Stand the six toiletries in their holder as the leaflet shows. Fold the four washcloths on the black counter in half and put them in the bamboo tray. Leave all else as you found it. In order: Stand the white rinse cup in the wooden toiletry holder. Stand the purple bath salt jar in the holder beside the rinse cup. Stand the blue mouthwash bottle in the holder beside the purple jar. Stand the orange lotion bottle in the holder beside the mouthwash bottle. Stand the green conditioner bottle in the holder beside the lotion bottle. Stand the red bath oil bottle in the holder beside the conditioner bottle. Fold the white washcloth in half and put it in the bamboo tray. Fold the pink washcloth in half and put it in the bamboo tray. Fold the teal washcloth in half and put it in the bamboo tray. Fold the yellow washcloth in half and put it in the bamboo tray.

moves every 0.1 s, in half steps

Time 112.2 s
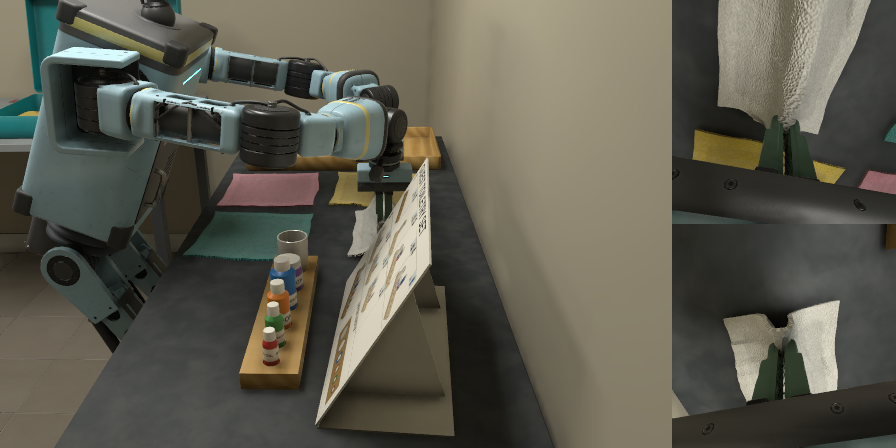C524 R522637566500600500400500501004e471571509 L522638615500600499400500501004e475581677

R500454500 L498454499502500501500
R500454500 L500454500
R501454498 L500454500e503472503
R500452500 L499454502e503470503
R500452500499500502500 L499452502e504472501
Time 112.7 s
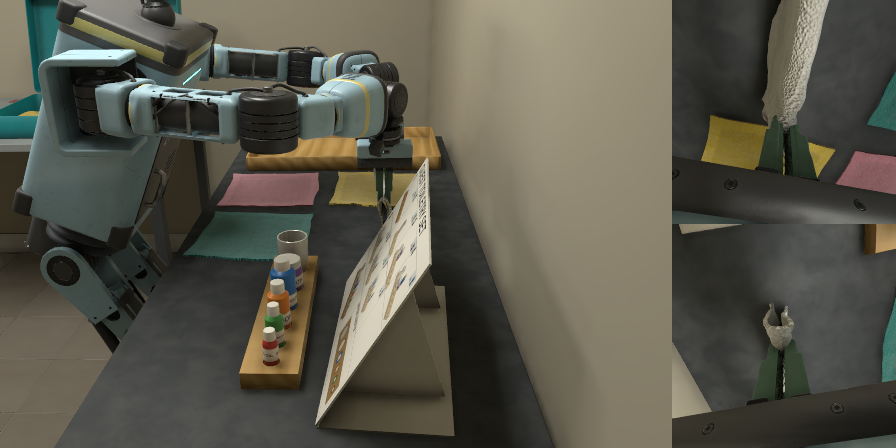C524 R522624566500600500400500501004e471565508 L522625615500600500400500501004e476574677

R502452501 L500452500
R500458500 L500456500
R500458500 L500458500
R500468500 L499470502
R500480500 L500480500
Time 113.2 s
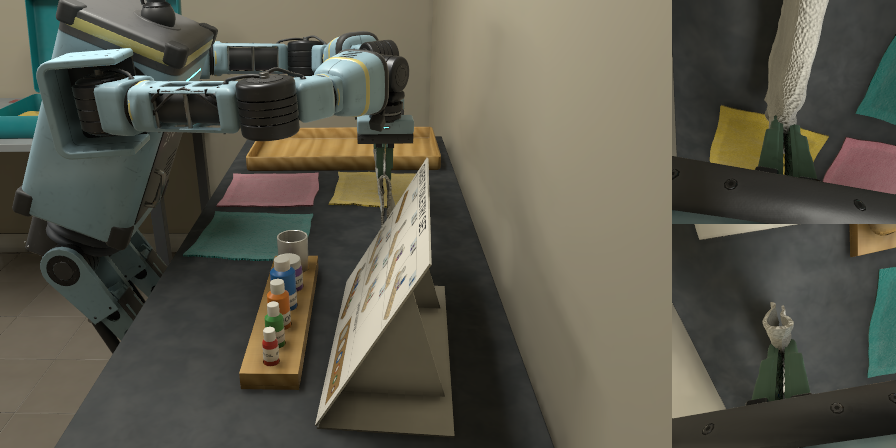C524 R522612566499600500400499501004e471560509 L522613615500600500400500501004e477568677

R500492500
L500498500
hold
hold
L500500500501498498500
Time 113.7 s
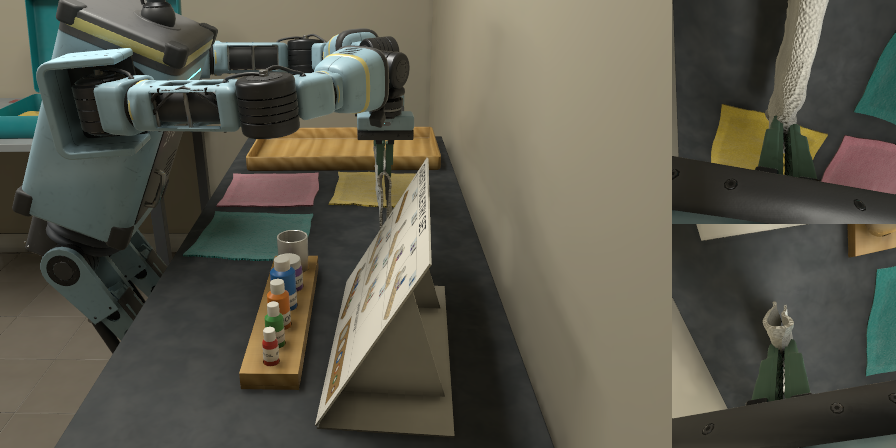C524 R522611566499600500400499501004e471559509 L522612615500600500400500501004e477568677

hold
hold
hold
hold
hold
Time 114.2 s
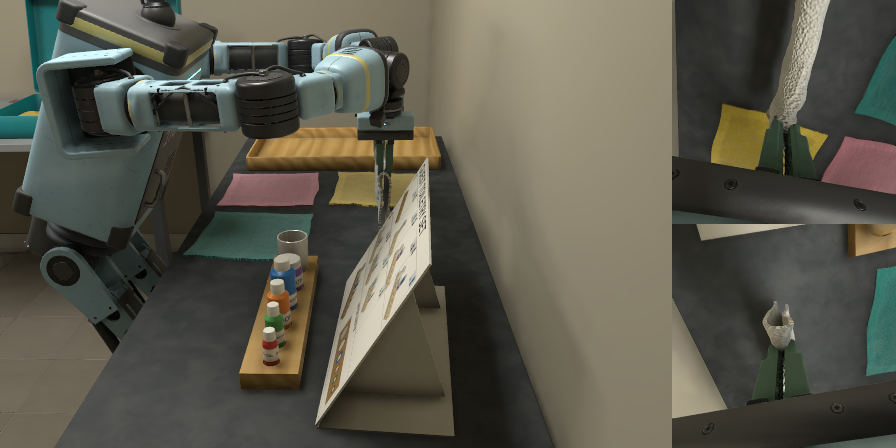C524 R522611566499600500400499501004e471559509 L522612615501600500400501500004e477568677

hold
hold
hold
hold
hold
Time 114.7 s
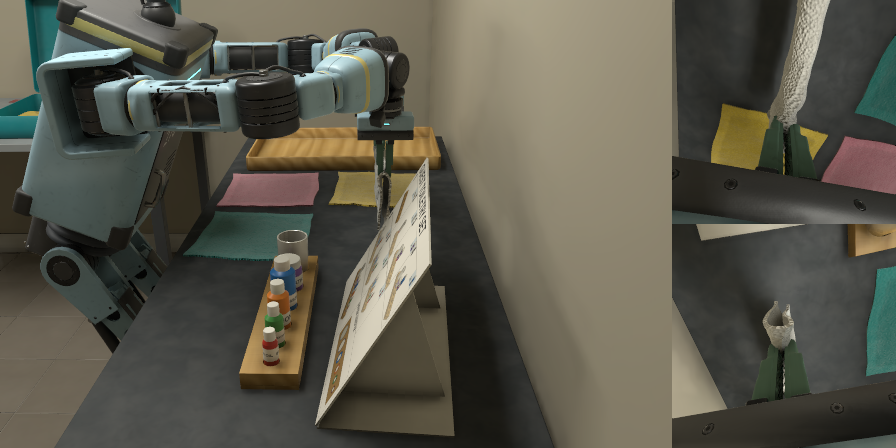C524 R522611566499600500400499501004e471559509 L522612615501600500400501500004e477568677

hold
hold
hold
hold
hold
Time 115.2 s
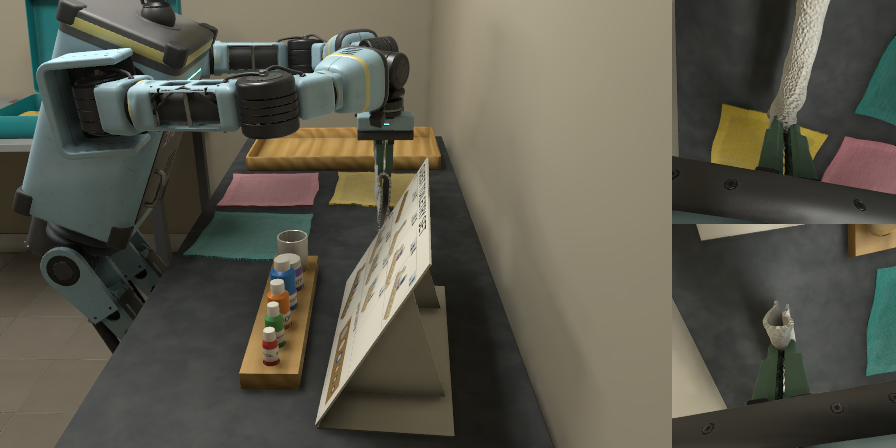C524 R522611566499600500400499501004e471559509 L522612615501600500400501500004e477568677

hold
hold
hold
hold
hold
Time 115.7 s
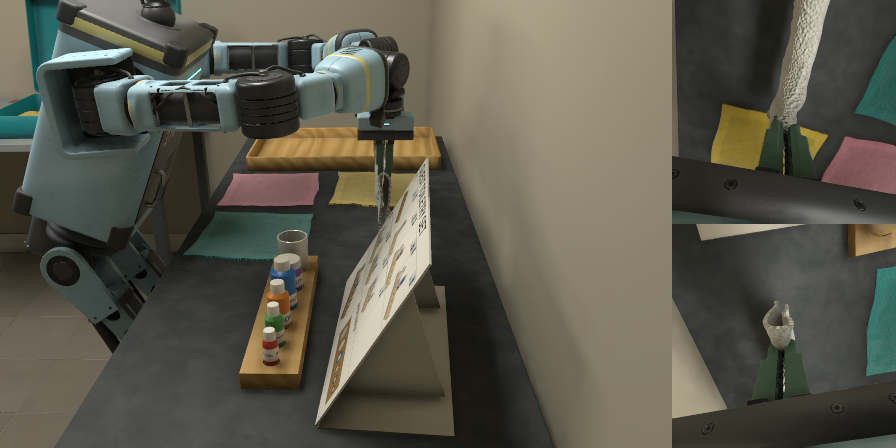C524 R522611566499600500400499501004e471559509 L522612615501600500400501500004e477568677

hold
hold
hold
hold
hold
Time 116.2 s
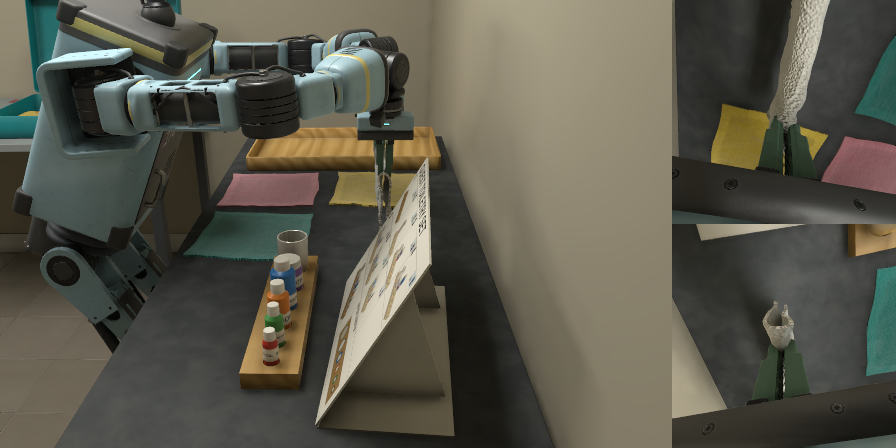C524 R522611566499600500400499501004e471559509 L522612615501600500400501500004e477568677

hold
hold
hold
hold
hold
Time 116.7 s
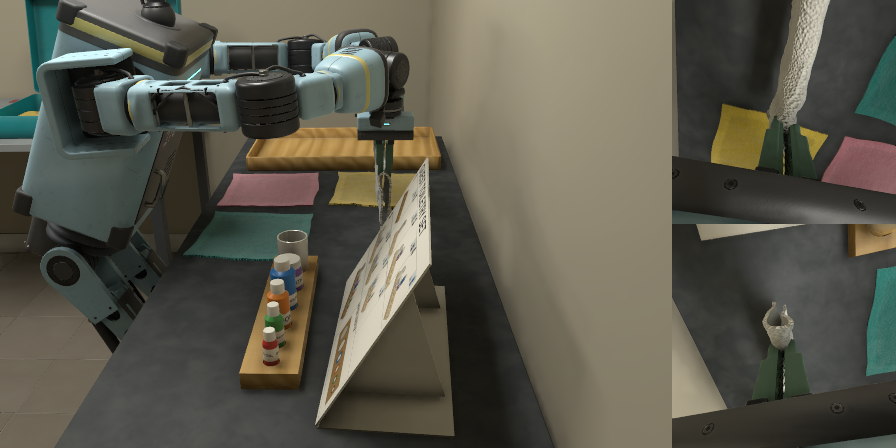C524 R522611566499600500400499501004e471559509 L522612615501600500400501500004e477568677

hold
hold
hold
hold
hold
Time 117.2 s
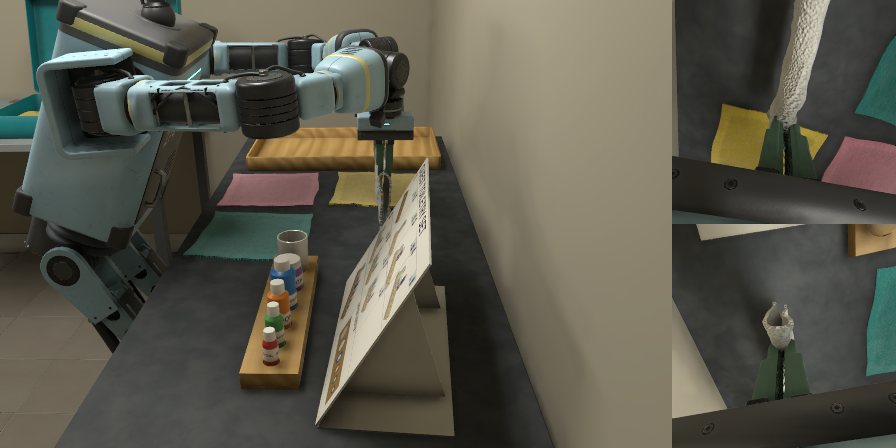C524 R522611566499600500400499501004e471559509 L522612615501600500400501500004e477568677

hold
hold
hold
hold
R494498500 L494498500
R485496500 L485496502
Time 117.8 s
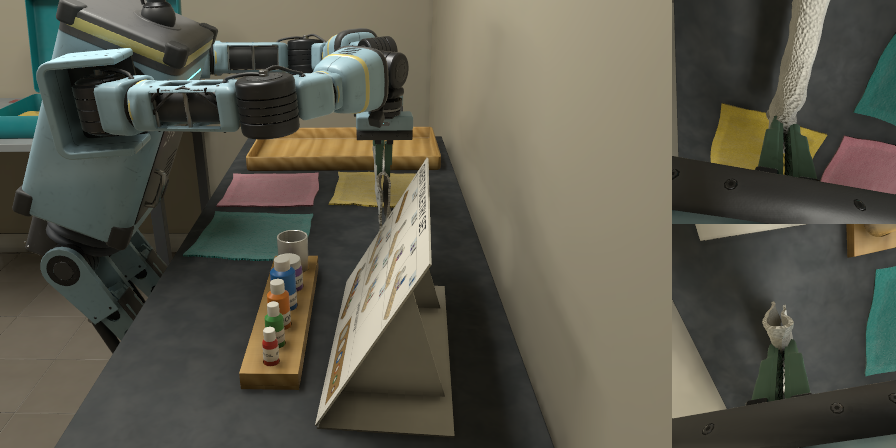C524 R521611566499600500400499501004e471559508 L521612615501600500400501501004e477568677

R472492503 L472494505
R464490505 L464492505
R458490503 L457490505
R455488504e491488481 L455488506
R453488504e490484483 L453488506
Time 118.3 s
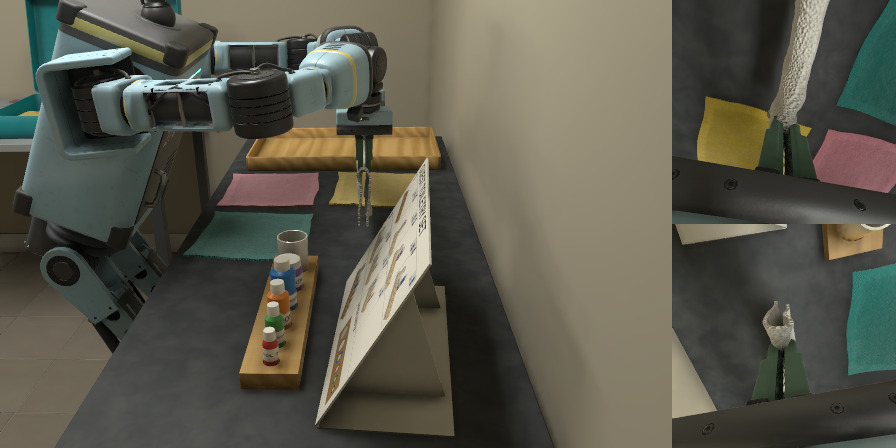C524 R510608567500600500400500501004e469558504 L510609616501600500400501500004e476568683

R455488504e492488485 L455488506
R455488504 L453490504e494492521
R455490504 L455490506501500502500e496482522
R455488504 L455488504e494472521
R458492503 L459492505e495480519
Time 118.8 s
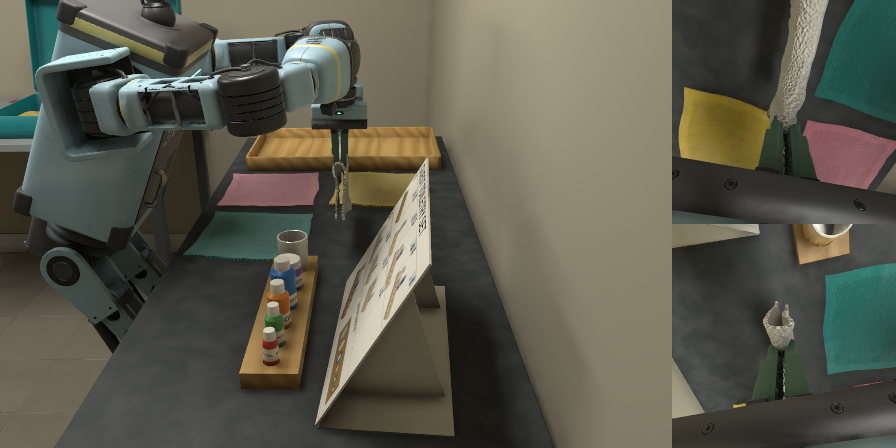C524 R498605569500600500400500501004e467555499 L498606617501600501400501500004e474565689

R470490502 L470490504
R481498501 L481498503
R493494502 L493496502
R498498499 L498500501
R500500500
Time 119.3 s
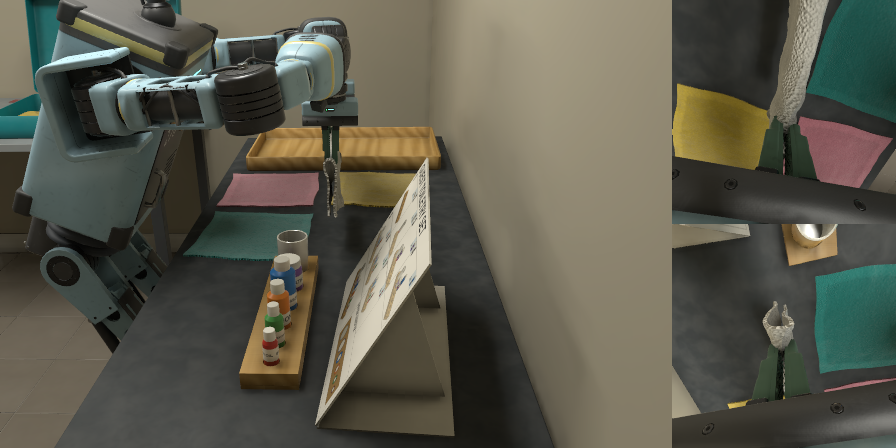C524 R495604569499600500400499501004e466555498 L494605618500600501400500500004e474564691

hold
hold
hold
B499502500
B498506500
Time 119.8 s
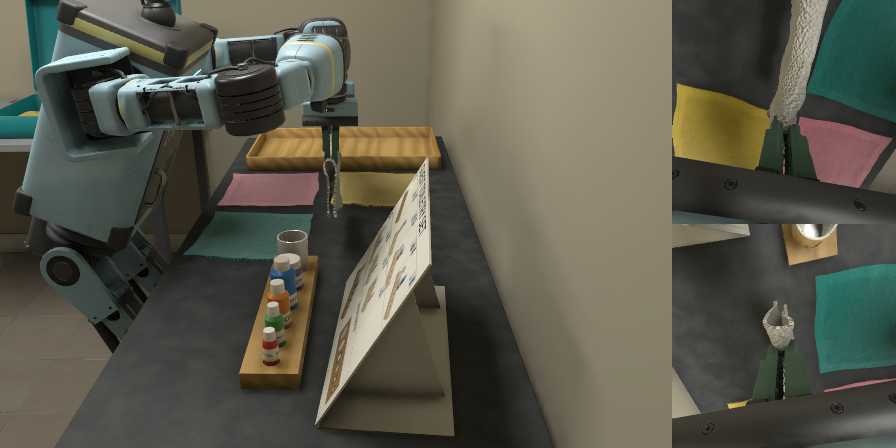C524 R495605569499600500400499501004e466555499 L494605618500600501400500501004e474564691

B498509501
B497512501
B496514501
B495517501
B495519502
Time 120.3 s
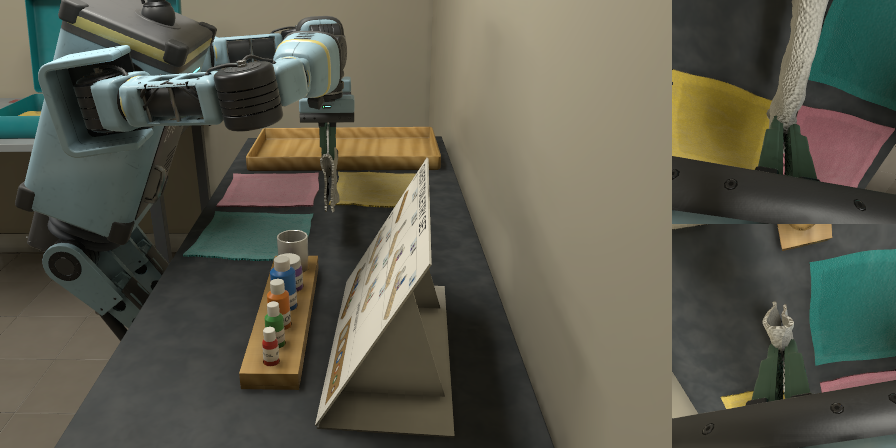C524 R493605577499600500400499501004e464555506 L492605626500600501400500500004e471564698

B494522502
B494524502
B493526502
B492528502
B492531502
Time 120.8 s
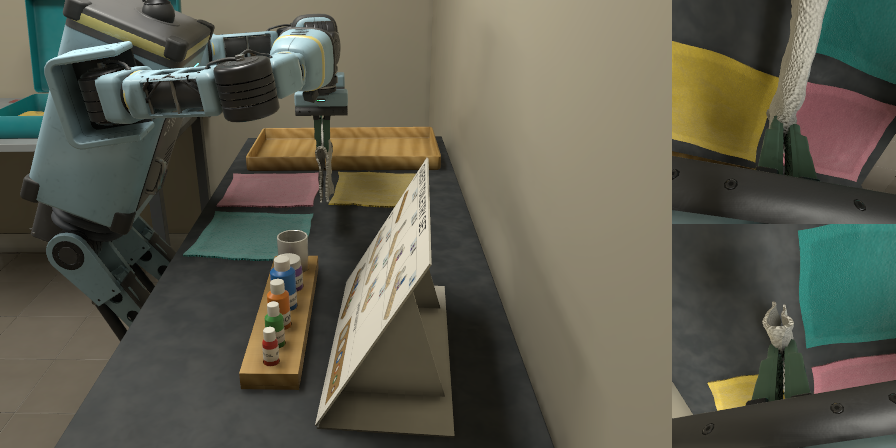C524 R489605592499600500400499500004e461555520 L488605641500600501400500499004e467564712

B491533502
B491534502
B490535503
B490536503
B490537503
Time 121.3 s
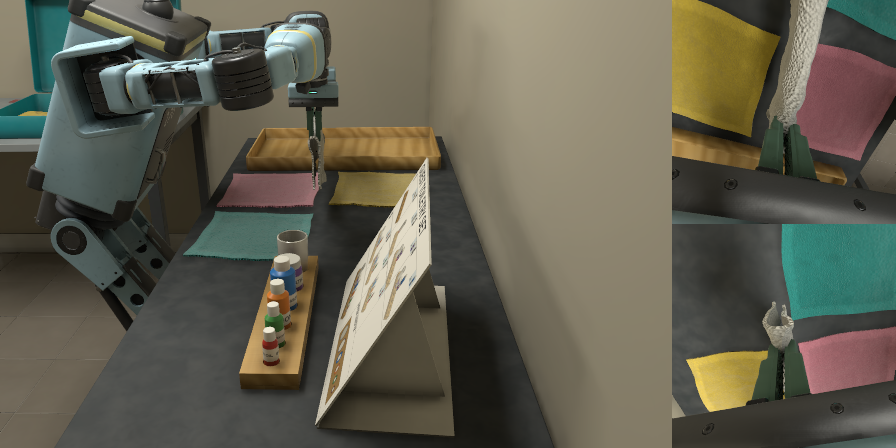C524 R484605613499600500400499499004e457555539 L482605662500600501400500498004e461564732

B490538503
B489539503
B489540503
B489540503
B489540503
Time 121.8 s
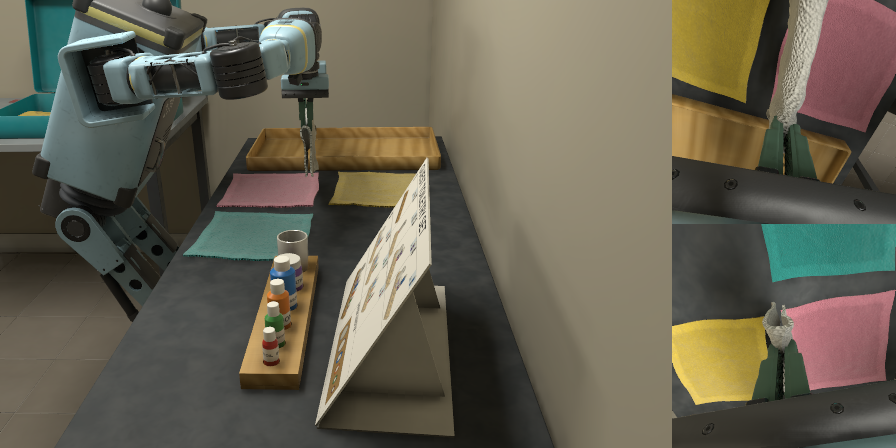C524 R478604636499600500400499498004e452555562 L476605684500600501400500497004e454564755

B489539503
B490539502
B490538502
B490537503
B490536503
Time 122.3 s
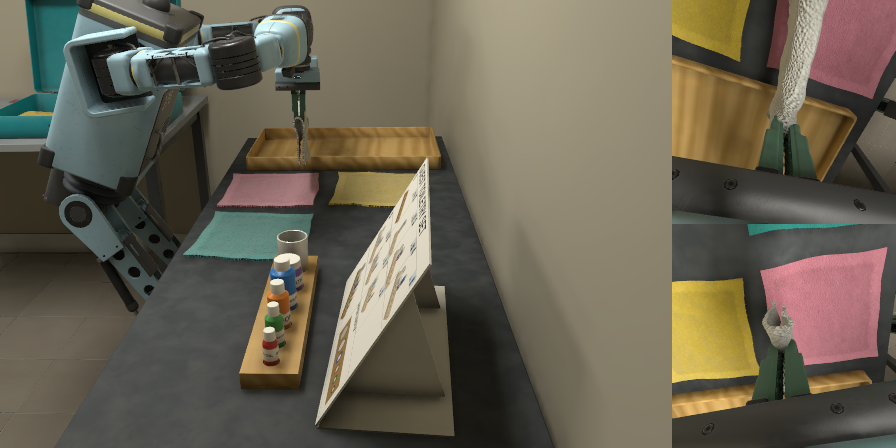C524 R472605658499600500400499497004e447555584 L469605706500600501400500496004e446564776

B490535503
B491533502
B492532502
B492530502
B492528502
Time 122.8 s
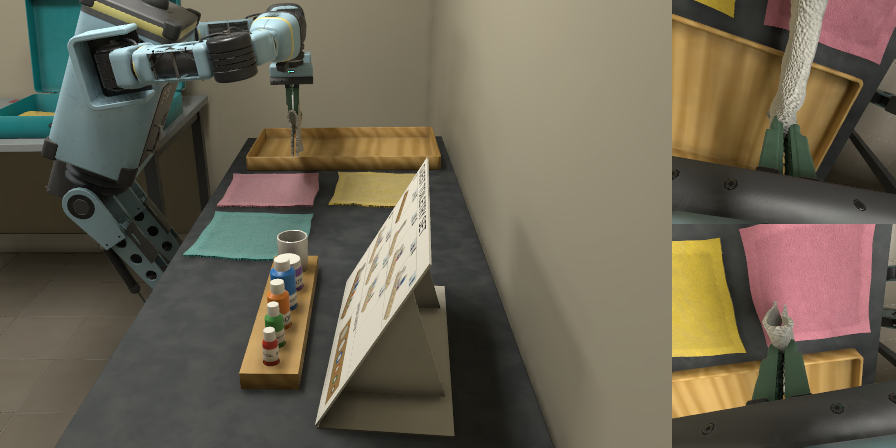C524 R467605676499600500400499496004e442555602 L464605725500600501400500496004e440564795

B493525502
B494523502
B494521502
B495519502
B496516501
